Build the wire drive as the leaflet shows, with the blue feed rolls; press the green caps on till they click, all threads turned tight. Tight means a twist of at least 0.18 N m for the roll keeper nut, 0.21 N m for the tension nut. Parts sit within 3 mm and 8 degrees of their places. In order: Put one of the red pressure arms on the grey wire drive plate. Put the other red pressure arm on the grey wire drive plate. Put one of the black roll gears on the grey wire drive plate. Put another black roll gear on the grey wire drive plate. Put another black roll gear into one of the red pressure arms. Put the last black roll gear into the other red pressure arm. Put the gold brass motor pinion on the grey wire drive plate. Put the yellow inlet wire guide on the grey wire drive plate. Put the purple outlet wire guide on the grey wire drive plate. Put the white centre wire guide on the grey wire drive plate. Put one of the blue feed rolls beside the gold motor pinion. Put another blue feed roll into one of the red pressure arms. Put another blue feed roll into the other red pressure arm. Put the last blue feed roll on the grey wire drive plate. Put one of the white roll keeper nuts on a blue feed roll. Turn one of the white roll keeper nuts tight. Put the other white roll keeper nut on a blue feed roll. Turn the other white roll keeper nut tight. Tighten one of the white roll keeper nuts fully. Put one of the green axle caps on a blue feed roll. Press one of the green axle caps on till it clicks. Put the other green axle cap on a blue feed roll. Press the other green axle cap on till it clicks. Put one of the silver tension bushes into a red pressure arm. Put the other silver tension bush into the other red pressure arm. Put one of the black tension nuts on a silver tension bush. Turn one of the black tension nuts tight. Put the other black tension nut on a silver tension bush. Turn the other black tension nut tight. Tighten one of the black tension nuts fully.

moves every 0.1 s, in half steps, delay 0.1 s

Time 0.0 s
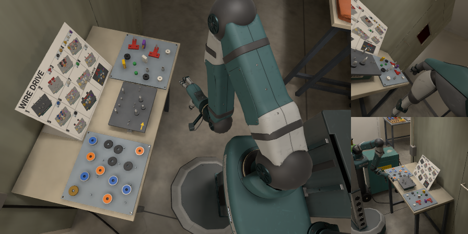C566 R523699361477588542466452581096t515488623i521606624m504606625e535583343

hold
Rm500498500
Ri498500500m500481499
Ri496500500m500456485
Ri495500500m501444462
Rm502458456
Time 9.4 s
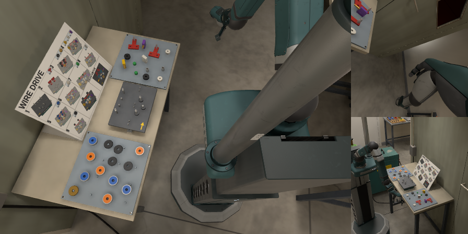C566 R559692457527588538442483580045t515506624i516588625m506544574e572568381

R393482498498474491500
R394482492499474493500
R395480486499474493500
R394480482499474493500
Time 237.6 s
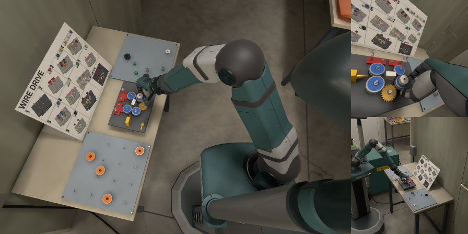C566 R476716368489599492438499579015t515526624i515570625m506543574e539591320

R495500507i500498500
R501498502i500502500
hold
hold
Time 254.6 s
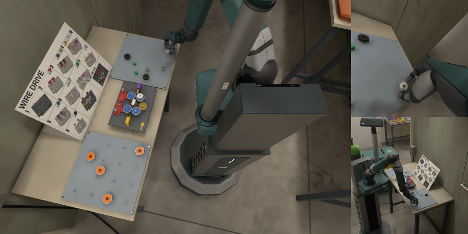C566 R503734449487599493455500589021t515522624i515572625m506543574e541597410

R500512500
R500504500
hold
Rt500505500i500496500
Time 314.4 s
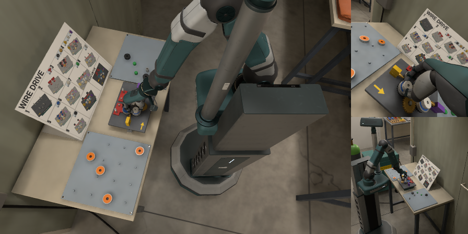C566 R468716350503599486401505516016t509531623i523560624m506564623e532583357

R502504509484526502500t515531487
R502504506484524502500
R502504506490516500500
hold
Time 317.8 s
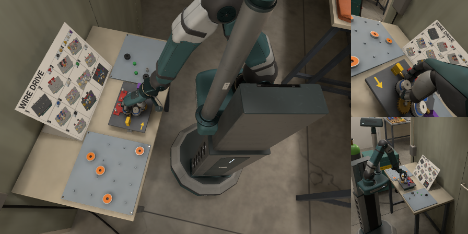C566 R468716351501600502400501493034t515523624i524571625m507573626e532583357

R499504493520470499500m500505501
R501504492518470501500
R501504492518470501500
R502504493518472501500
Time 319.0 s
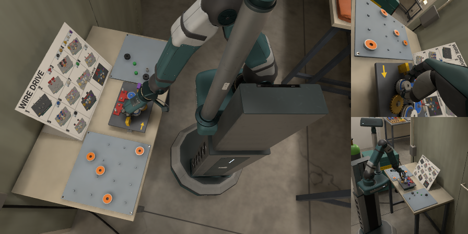C566 R468717350495597525409506460028t515526624i524568625m506571625e532583355

Rt500503500i500501500m500495500
Rt500498500m500495500
Rm500495500
Rt500504499i500498500m500498499
Rt501515497i499493499m500494497
Rt502526492i498488497m500488495
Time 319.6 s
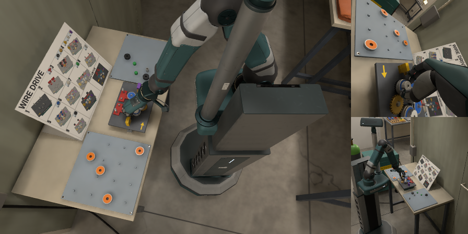C566 R468717350495597525409506459027t515526624i524568625m506566626e532583355

Rt503532487i498485495m499484492
Rm499483492
Rt503531487m499481491
Rt502531487i499487496m500487495
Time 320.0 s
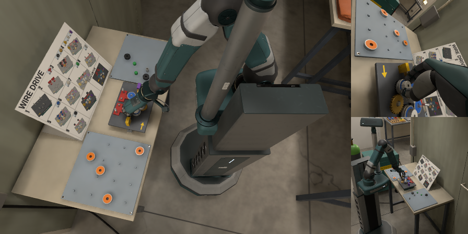C566 R468717350495597524409506460019t516530624i523565624m506563624e532583355

Rm500489495
hold
R498500501496504498500
R498500501492514496500t501531487
R497500502488522494500
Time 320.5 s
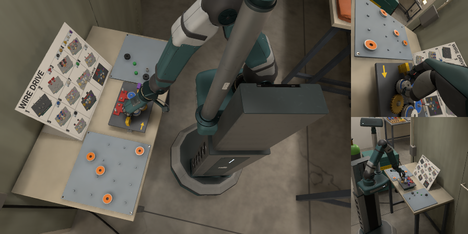C566 R468717350495597524408505460018t517530624i524565624m506563624e532583355

R495500504485524494500
R495500504485526494500
R497500505483528495500
R497500505485528497500
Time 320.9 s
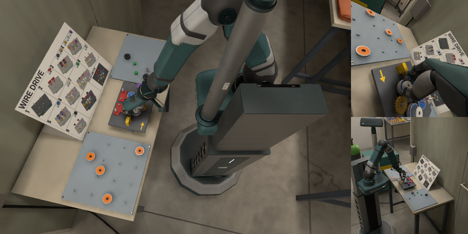C566 R468717350503599513403506477018t514531624i524564624m506563624e532583356

R498500507483528498500
R498500507483528498500
R496500508483528498500
R497500510484528500500t509530487m499485495
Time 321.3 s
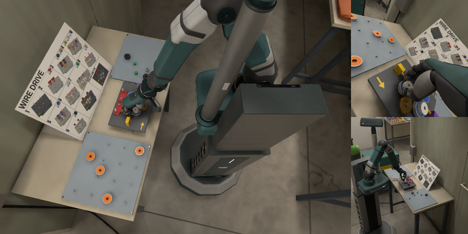C566 R468717349506600499400505496017t511531623i525563624m506565624e532583357

R499500508483528501500
R499502508483528501500i498494498
R501502507484526502500
R501504507484526502500t511531487
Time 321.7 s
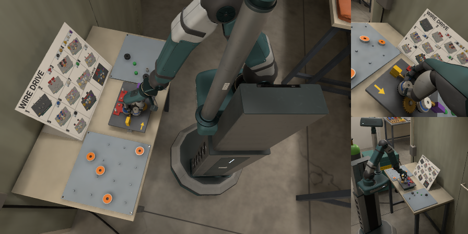C566 R468716350503599486401505516016t510531623i524560623m506564624e532583357

R502504509484526502500
R501504507486520501500
hold
R501506504498504497500t513531486
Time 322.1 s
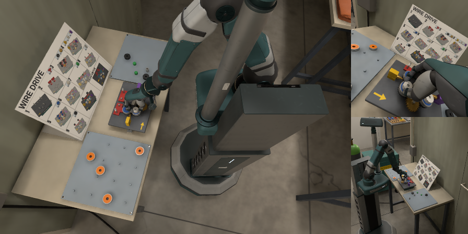C566 R468716350497597476405505531016t510531623i523560624m506565624e532583358

hold
hold
hold
Rt513531486
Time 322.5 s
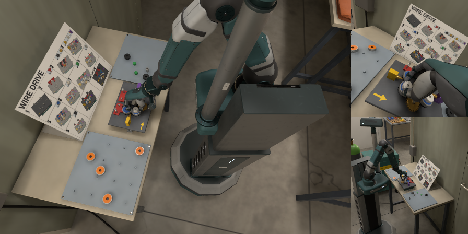C566 R468716350497597475405505531017t511531623i523560624m506565624e532583358

hold
hold
hold
Rt507517495i499496499m500493498
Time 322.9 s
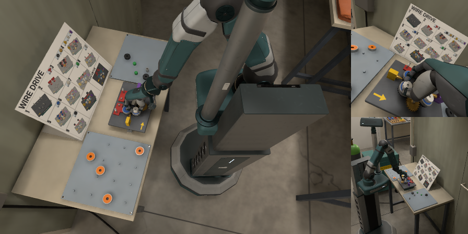C566 R468716350497597475405505531017t513531623i523561624m506564624e532583358

Rt499500500i500499500m500499500
Rt500498500i500502500m500502500
Rt500496500i500504500m500505501
R501504502499502498500t501493499i500507500m500508501
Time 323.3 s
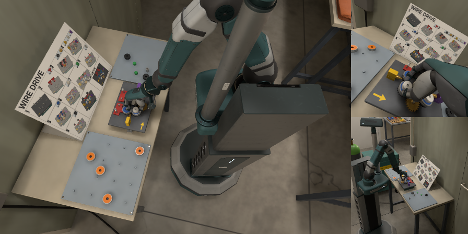C566 R468716350497597475405505532019t512528624i524562624m506564623e532583358

Rt502493500i500508500m500510502
Rt502496501i500505501m500512503
Rt502499501m500512504
Rt501501501i500501501
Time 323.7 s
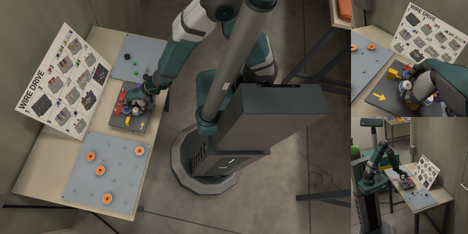C566 R468716351497597475406506532033t514522624i524570624m506569623e532583358

Rt501501500m500506502
hold
Rm500505502
hold
R499502498504494499500m500506503
R498502497513482500500
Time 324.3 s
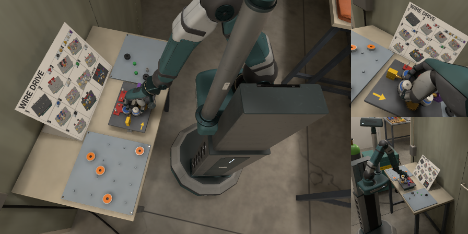C566 R468716351497597475406506533034t515523624i524571625m506572625e532583358

R498502494517474499500
R497504492518472501500
R497504492518470501500m501507502
R497502492520470499500
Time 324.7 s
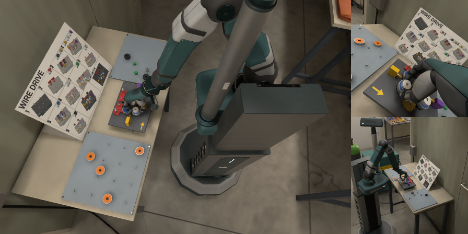C566 R468716351500599486401502517033t515523624i524571625m506572625e532583358

R497502492520470499500m501508502
R498504491518470501500
R498504491518472501500
R499502493518472501500m501508502
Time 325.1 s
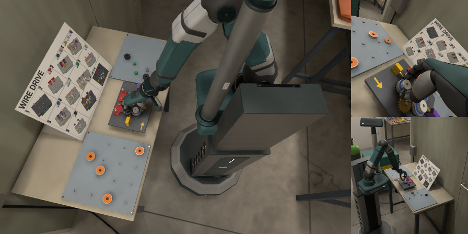C566 R468716351501600501400501495034t515523624i524571625m506572625e532583357

R499502493520470499500
R499504493520470499500
R501504494518470501500m500504501
R501504494518470501500
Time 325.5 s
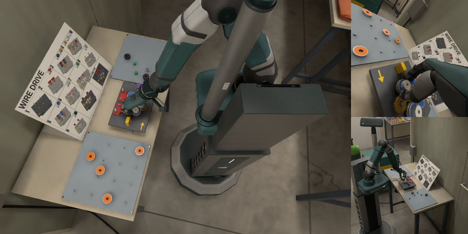C566 R468716350498599515404503474035t515523624i524571625m507576626e532583356

R501504494514478499500m500503500
Rm501502500
R500504497502496499500
Rm501501501
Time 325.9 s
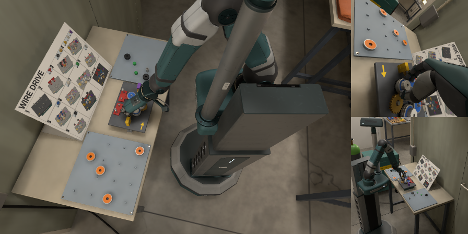C566 R468717350495597524408505460036t515523624i524571625m506576626e532583355

R502502499t500504500i500495500m500496500
Rm500495500
Rt500504500i500495500m500494500
Rt500504500i500500499m500495500
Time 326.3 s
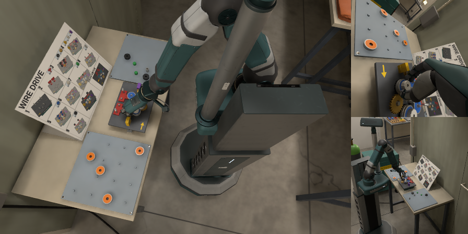C566 R468717350495597525409505459030t515525624i524568626m507573625e532583355

Rm500495500
Rt500499500m500494500
Rt500498500i500501500m500495500
Rt500504499i500499500m500498499
Rt501515496i499494499m499493497
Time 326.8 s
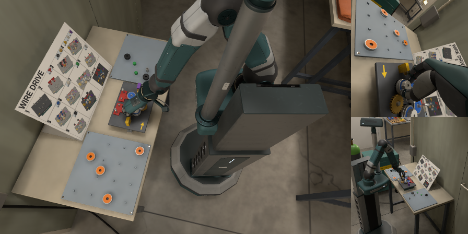C566 R468717350495597525409506459027t515526624i524569625m507567626e532583355

Rt503527491i498488497m499488494
Rt504532487i498485495m499484492
Ri499487496m499483492
Rt503531487m500482492
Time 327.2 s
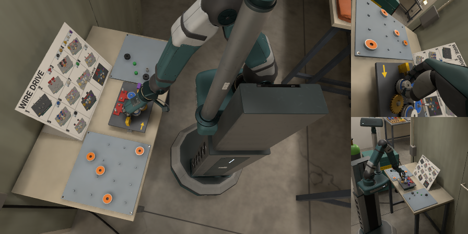C566 R468717350495597525409506459021t515530624i523565624m506567626e532583355

hold
Rt503531487i498486496m500490496
hold
R498502501498504497500
R497502502491514495500
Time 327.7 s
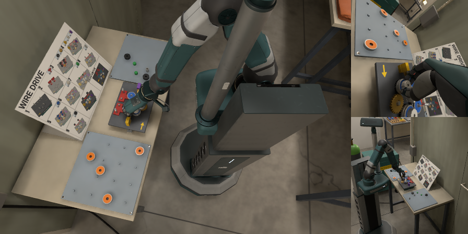C566 R468717350495597525409505460019t515531624i523566625m506563624e532583355

R497500502485522494500
R497500505485526494500
R497500505485526494500
R497500505483526495500
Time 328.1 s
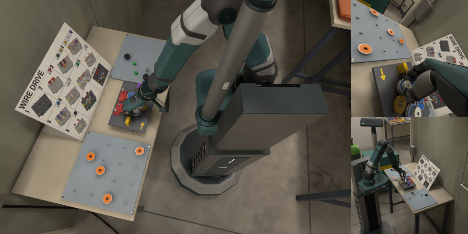C566 R468717350500599517405505470018t513531624i524565625m506563624e532583356

R498500507485528497500
R498500507485528497500t509531487i498488496m500488495
R498500507483528498500
R498500507484528500500
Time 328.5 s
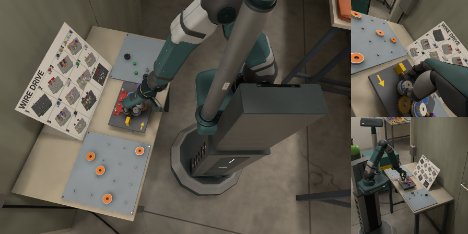C566 R468717350505600505401505489018t510531623i524564625m506564624e532583356

R499500508484528500500t512531487
R499502508484528500500
R501502507484528500500t514531486i498492497m499486495
R501502507483526501500
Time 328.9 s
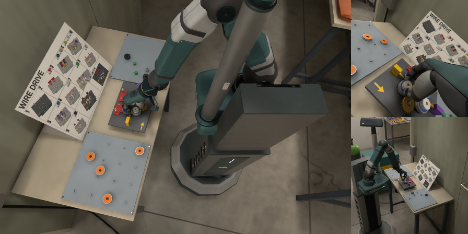C566 R468717350504599490401505511016t508531623i523561624m507564624e532583357

R501504507484526502500
R501504507484526502500t516532486
R501504507486520501500
hold
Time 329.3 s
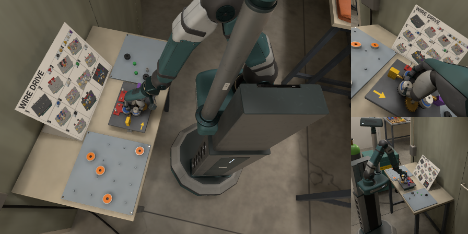C566 R468716350498597478404505528017t513531623i523562624m507565623e532583358

R501506504497504500500
hold
R500504503
hold
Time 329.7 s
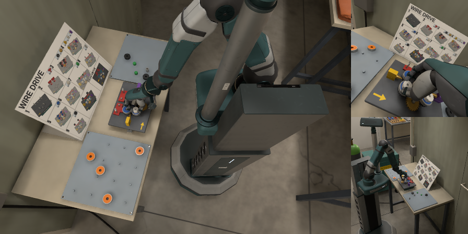C566 R468716350496597475405505532017t514531624i523562624m507564623e532583358

hold
hold
hold
hold
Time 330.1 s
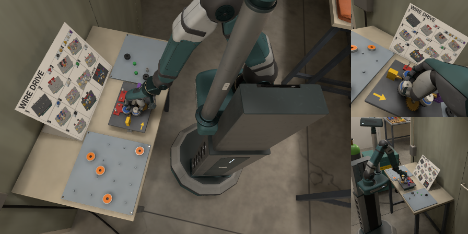C566 R468716350496597475405505532017t515531624i523562624m506564623e532583358

Rt505517495i499495499m499493499
Rt499500500i500499500m500499500
Rt500498500i500502500m500502500
Rt500497500i500504500m500505500
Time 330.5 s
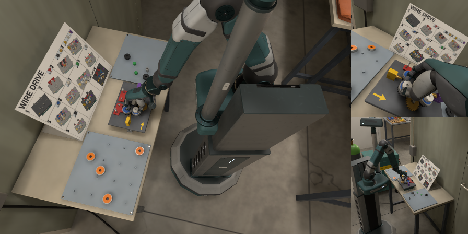C566 R468716351496597475405505532018t515530624i523562624m506564623e532583358

Rt501493499i500507500m500508501
Rt500493500i500508501m500510503
Rt500495500i500504501m500511503
R500504500t500499501
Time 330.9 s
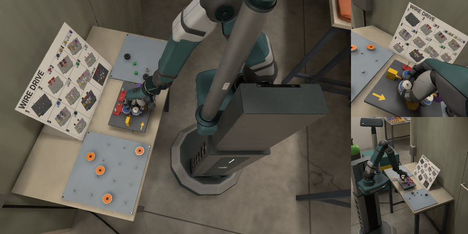C566 R468716351497597475406505533030t515523624i523569625m506568623e532583358

Rm500503501
Ri501500500m500503502
hold
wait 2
R500486503502498499500m500503502
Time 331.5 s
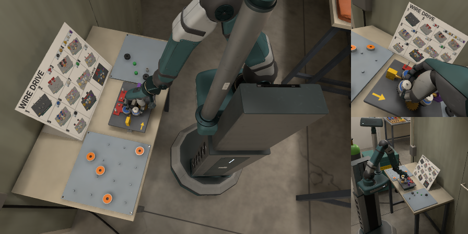C566 R468716351497597475406505533034t515522625i524571625m506571625e532583359

R500470513504498499500
R501468537509498498500m500499500
R504476563513496497500m500497499
R503484584517496499500m500497499
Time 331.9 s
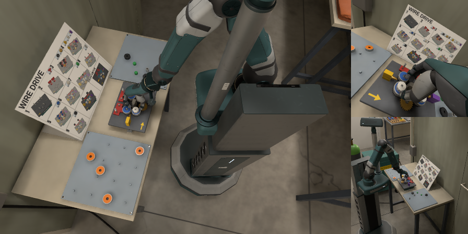C566 R468712355498597478405505532035t515522625i524571625m507574627e536580360

R503488597519496498500
R506494600520496497500
R505496603519496495500
R505500603519496495500
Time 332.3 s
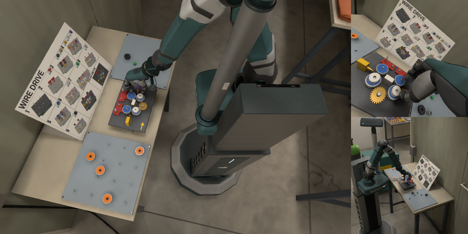C566 R469709375500600491404502529034t515522625i524571625m507571626e539579367

R505500603521494494500
R506500605519494492500
R505502603519494492500
R505504596518494494500
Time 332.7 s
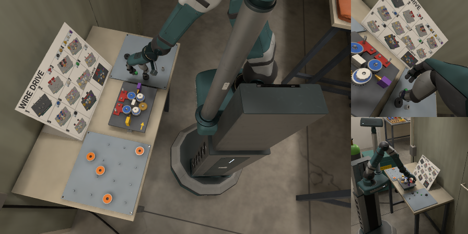C566 R470709397505600505403503526034t515522625i524571625m507571626e539580375

R506504587515494493500
R506502575513494494500
R506502562512494496500
R504500537
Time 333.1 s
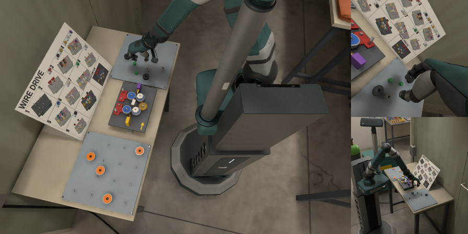C566 R471710416509598517402505522033t515522625i524571625m507571626e538583382

R503500513502500499500
hold
hold
hold
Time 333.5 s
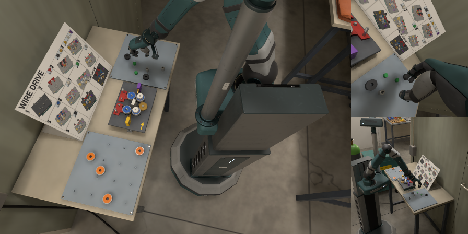C566 R471710420510597520402506521033t515522625i524571625m507571626e538583383

hold
B497500500
B487500500
B473500500
B460500500
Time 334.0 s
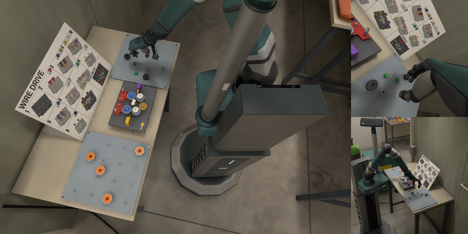C566 R471710419510598520402506521033t515522625i524571625m507571626e538583381

B451500500
B444500499
B441500499
B441500499
